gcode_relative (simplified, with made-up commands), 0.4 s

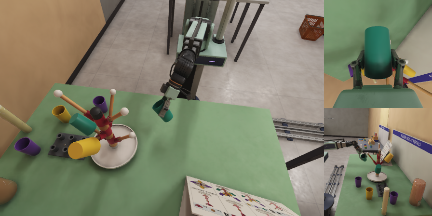R 689 -167 175, 55 -36 -75, 83 25 49, 61. Base. Camera 1118 -115 815, -57 -6 -82, -13 99 2

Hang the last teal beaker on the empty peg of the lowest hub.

G91 G1 X27.3 Y-2.5 Z20.3 A13.7 B-8.2 C0.9 S58.8
